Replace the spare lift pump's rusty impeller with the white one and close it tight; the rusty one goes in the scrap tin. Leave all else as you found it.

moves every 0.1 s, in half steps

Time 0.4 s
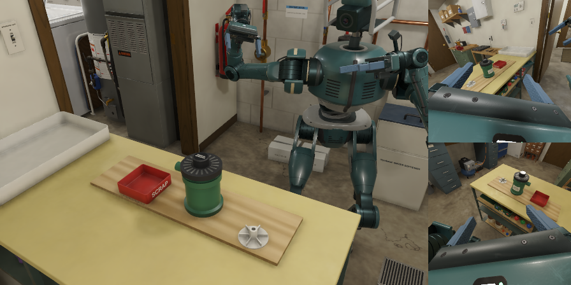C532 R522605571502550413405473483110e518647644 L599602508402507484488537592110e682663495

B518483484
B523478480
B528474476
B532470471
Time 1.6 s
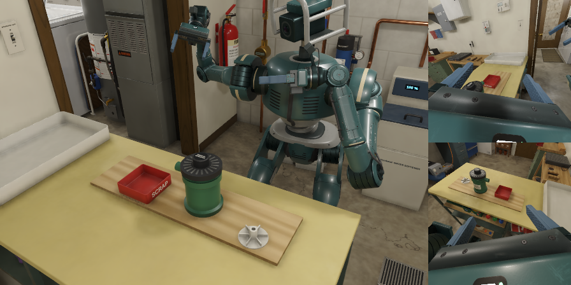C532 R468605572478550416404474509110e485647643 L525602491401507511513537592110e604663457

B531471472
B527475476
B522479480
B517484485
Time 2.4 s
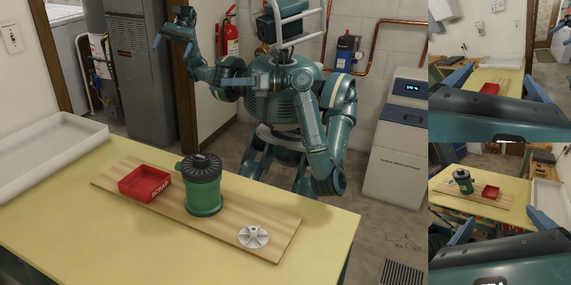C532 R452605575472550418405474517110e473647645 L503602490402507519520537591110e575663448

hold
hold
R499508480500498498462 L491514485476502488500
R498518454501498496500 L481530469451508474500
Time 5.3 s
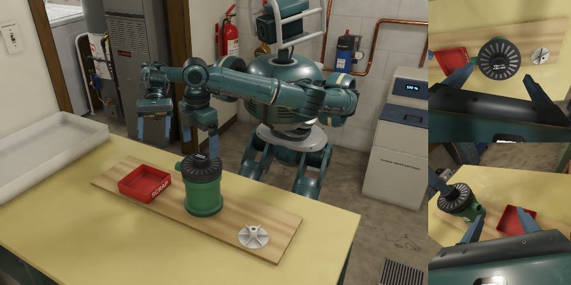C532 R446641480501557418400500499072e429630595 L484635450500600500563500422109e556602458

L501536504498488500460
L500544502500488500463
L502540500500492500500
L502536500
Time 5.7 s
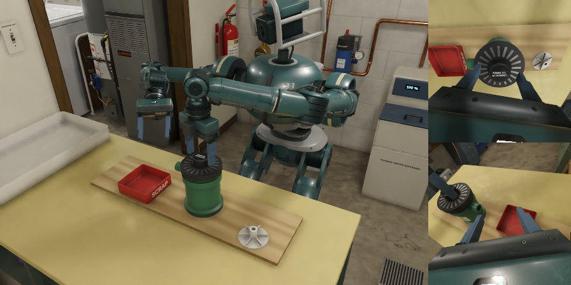C532 R446641480501557418400500499072e429630595 L485643451500600500569500427073e557606455

L500532500
L498518500
hold
hold
L500500500500500500460
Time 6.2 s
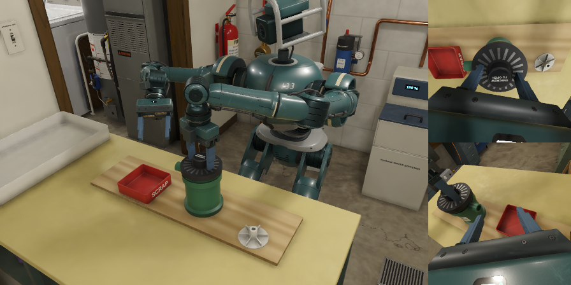C532 R446641480500557418400500499072e429630595 L485647451500600499569500427068e558608454

L500500500500500500460
L500500500500500500460
L500500500500500500460
L500500500500500500460
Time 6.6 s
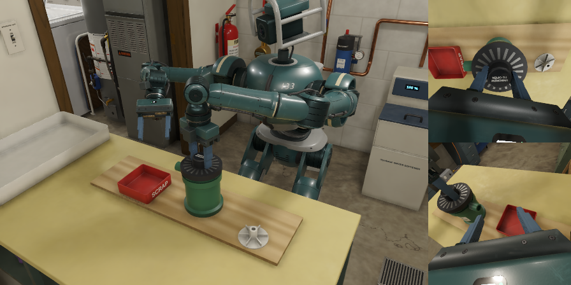C532 R446641480500557418400500499072e429630595 L485647451500600499569500427047e558608454

L500500500500500500490
L500500500500500500490
L500500500500500500490
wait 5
L500500500500490500500
L500500500500480500500
L500500500500466500500
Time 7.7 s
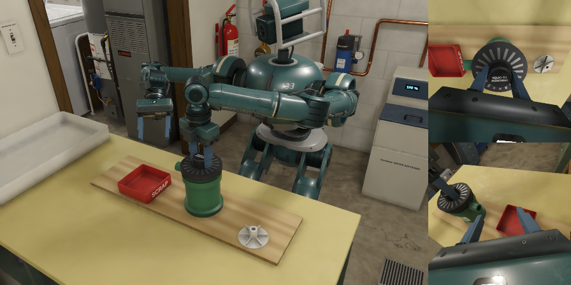C532 R446641480501557418400500499072e429630595 L485647451500600499573500431046e558608454

L500500500500458500500
L500500500500454500500
L500500500500454502500
L500500500500470502500
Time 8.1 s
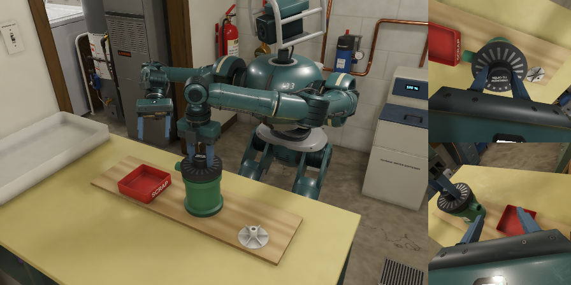C532 R446641480501557418400500499072e429630595 L485647451500600499590499457046e558607454

hold
hold
L500498500500468502500
L500498500500434502500
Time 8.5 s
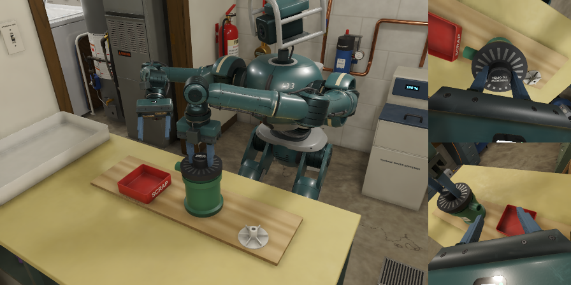C532 R446641480501557418400500499072e429630595 L485647451501600499595499469046e558607454

L500498500500408502500
L500498500499392504500
L500498500499384504500
L500498498499382504500
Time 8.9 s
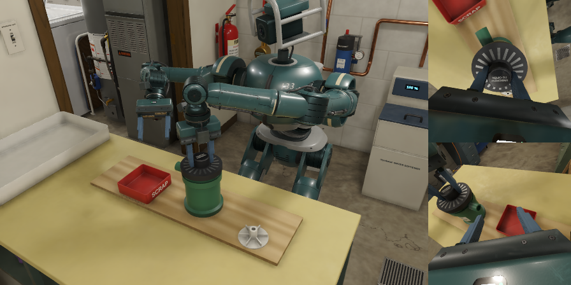C532 R446641480501557418400500499072e429630595 L485647451502600500591499542046e558606455

L500498498499380504500
L502498498497380505500e510484500
L502498498497380505500
L502498498495380505500
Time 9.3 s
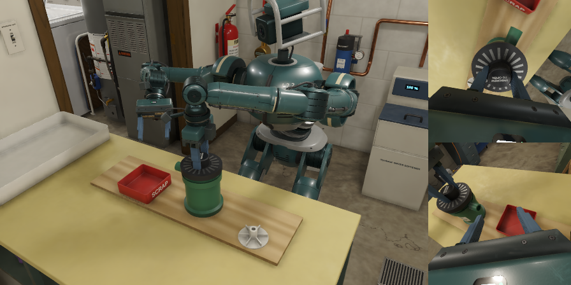C532 R446641480501557418400500499072e429630595 L484646451502600501525498597046e558604456

L502498498495382505500
L502498498494380503500
L502498500496382501500
L502498500496382501500
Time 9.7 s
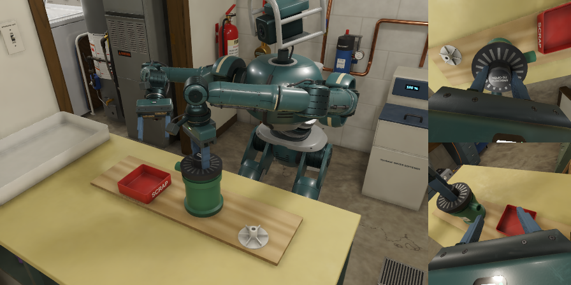C532 R446641480501557418400500499072e429630595 L484646451500600502442499582046e559602456

L502498500496380501500
L502498500496382501500
L502498500496382501500
L502498500496380501500e502478512
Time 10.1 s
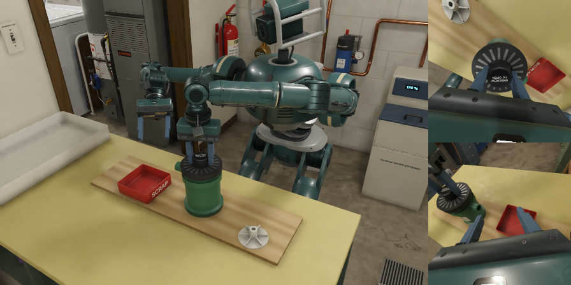C532 R446641480501557418400500499072e429630595 L484646451500600501400500509046e559599457

L502498500498380500500
L502498500498382500500
L502498500498380500500
L502498500498390502500
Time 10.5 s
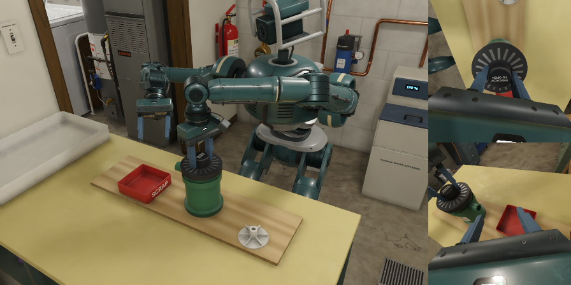C532 R446641480501557418400500499072e429630595 L485646451500600500430500429046e559596459

L502498500498430502500
L502498500498472500500
hold
hold
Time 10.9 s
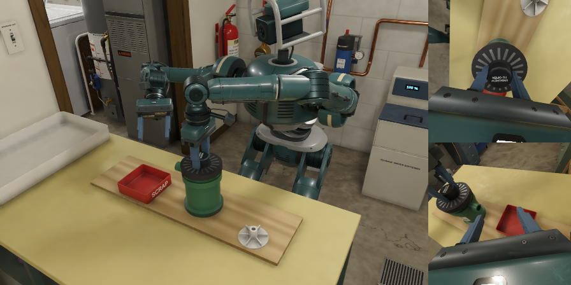C532 R446641480501557418400500499072e429630595 L485646451501600500456501410046e559595460

L500498500498500500513
L500496500498508500500
L500498498498550500500
L500500498500594500500
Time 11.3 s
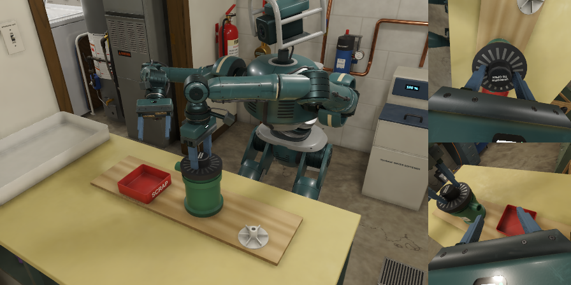C532 R446641480501557418400500499072e429630595 L485645451500600499443500418059e559595460

L500500500500614498500
L500500500500616498500
L500502500500618498500
L500500500500620498500
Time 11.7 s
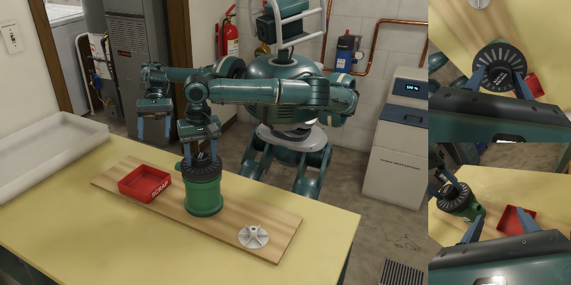C532 R446641480501557418400500499072e429630595 L485646451500600499401500489059e559598458

L500500500500620498500
L500500500502620498500
L500500500502618498500
L500500500500618498500e500504498
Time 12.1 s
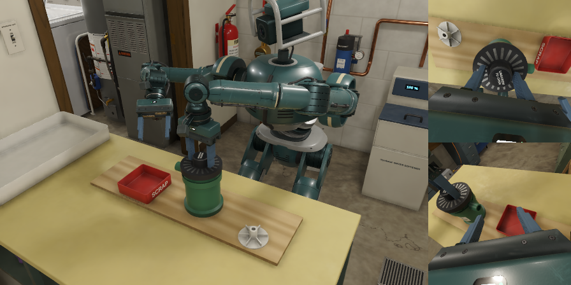C532 R446641480501557418400500499072e429630595 L485646451500600500428500569059e559601456

L498500500500618498500
L500500500500618498500
L500500500500618498500
L500500500500618498500
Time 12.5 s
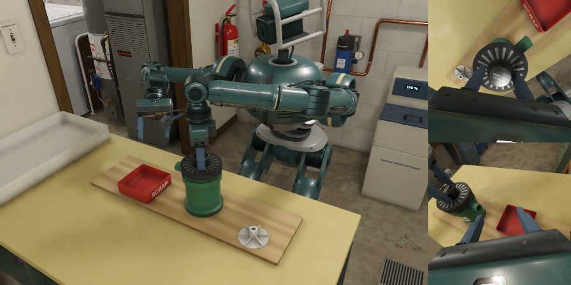C532 R446641480501557418400500499072e429630595 L485646451500600499506501600059e559603456

L500500500500620498500
L500500500502618498500
L500500500502618498500
L500500500500618498500
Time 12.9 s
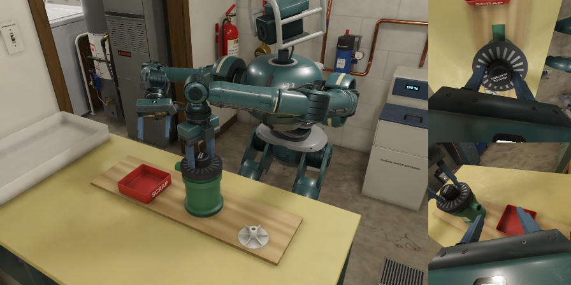C532 R446641480501557418400500499072e429630595 L485646451500600500580500559059e558605455

L500500500500620498500
L500500500500618498500
L498500500500618498500
L500500500500618498500
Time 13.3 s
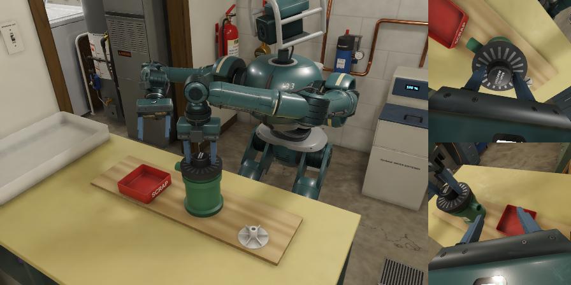C532 R446641480501557418400500499072e429630595 L485646451500600499597500477059e558607454

L500500500500620498500
L500500500500612498460
L500500500500572498460
L500500500500528498460
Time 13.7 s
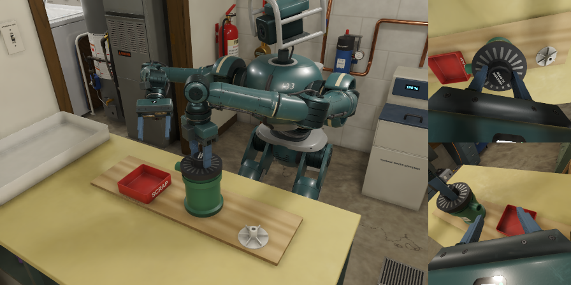C532 R446641480501557418400500499072e429630595 L484646451500600500556500417048e558608454

L500500500500504498460
L500500500500492500490
L500500500500450500490
L500500500500406500490
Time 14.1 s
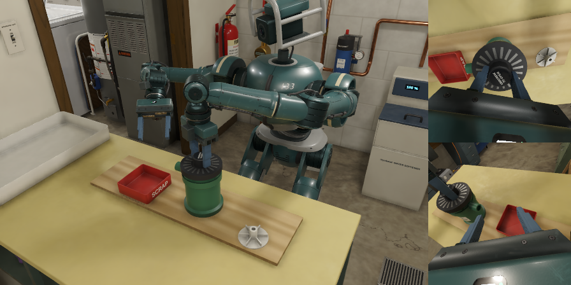C532 R446641480501557418400500499072e429630595 L484646451500600500566500425047e557608454

L500500500500386502500e505484503
L500500500500384502500
L500500500499382504500
L500500500499380504500
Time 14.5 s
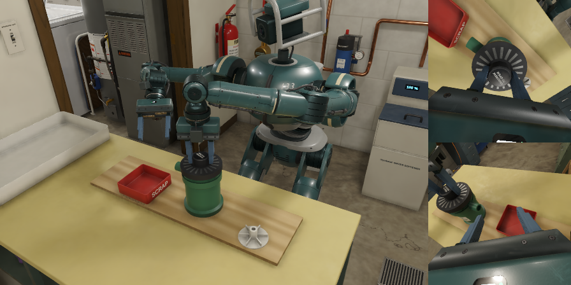C532 R446641480501557418400500499072e429630595 L485645451501600500600499501047e557605455

L500500500499382504500
L500500500499380504500
L500500500497382507500
L500500500497380507500
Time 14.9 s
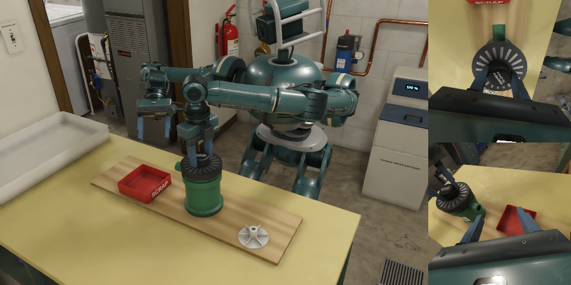C532 R446641480501557418400500499072e429630595 L485645451502600501564498577047e557604456

L500500498495382505500
L500500498494382503500
L500500498494380503500
L500500498494380503500
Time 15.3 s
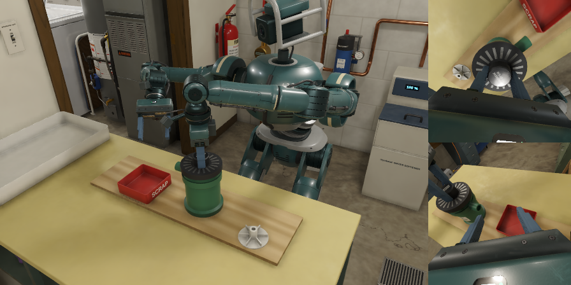C532 R446641480501557418400500499072e429630595 L485645451501600502482498598047e558603456

L500500498494382501500
L500500498494380499500
L500500498496380499500
L502500498496380499500
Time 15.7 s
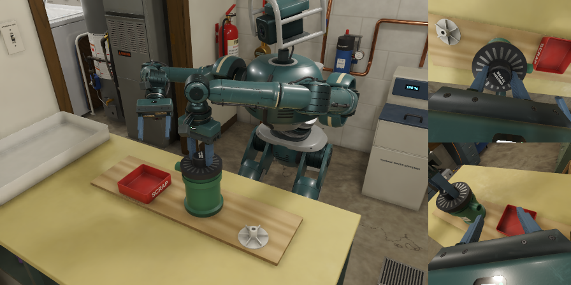C532 R446641480500557418400500499072e429630595 L484645451499600501413499550047e559600457

L502500498498380498500
L502500498498380498500
L502500498498380500500e498480512
L502502498500382500500
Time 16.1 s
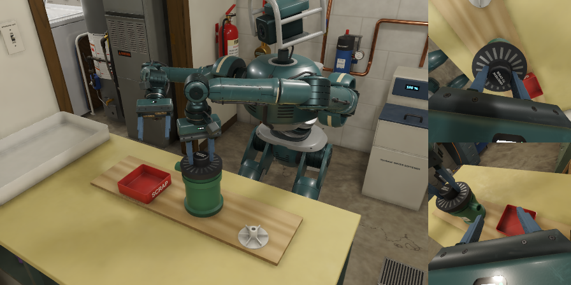C532 R446641480501557418400500499072e429630595 L484645451500600500406500466047e559597458

L502502498500380500500
L502502498498388502500
L502502498498430502500
L502502498498474500500
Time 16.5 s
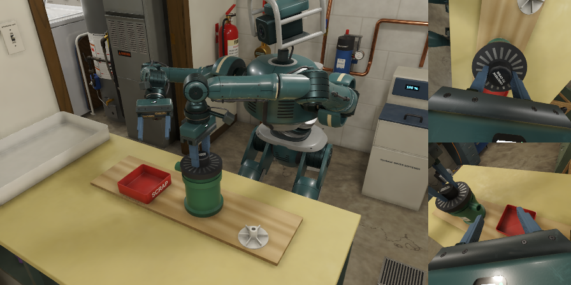C532 R446641480501557418400500499072e429630595 L484645451500600500453500412047e559595460

L502502498498494500500
hold
hold
L502504498498502500512
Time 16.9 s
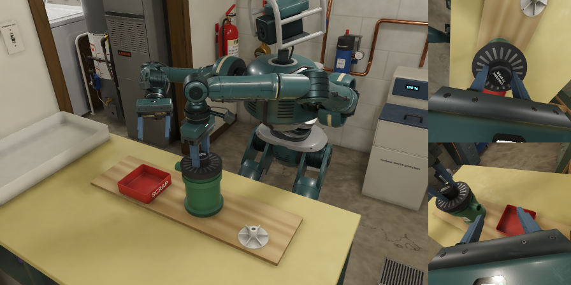C532 R446641480501557418400500499072e429630595 L484645451500600500456500410047e559595460

L502504498498510500500
L500504500500550500500
L498500502500592500500
L500500500500614500500
